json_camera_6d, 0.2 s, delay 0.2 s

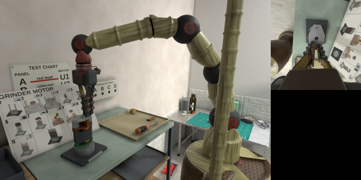R -209 91 726, 0 97 23, -91 -9 41, 7. Camera 440, 0 -97 -22
{"arm": {"position": [-0.209, 0.091, 0.726], "rotation": [-0.422, 0.210, -0.882, -0.907, -0.095, 0.411], "gripper": 0.007}}

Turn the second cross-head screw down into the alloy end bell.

{"arm": {"position": [-0.213, 0.090, 0.730], "rotation": [-0.989, 0.032, -0.142, -0.145, -0.223, 0.964], "gripper": 0.000}}
